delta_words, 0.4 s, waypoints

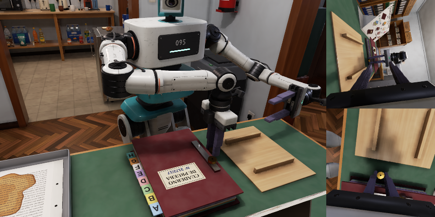R 182 504 638, 1 100 0, 39 0 -92, 26. L 400 402 738, -85 5 -53, -5 -100 -2, 64. Base. Camera 536, 1 48 88, 100 -2 0

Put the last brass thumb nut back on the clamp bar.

R up 28 ccw 32 close 9 L right 0 B500500500
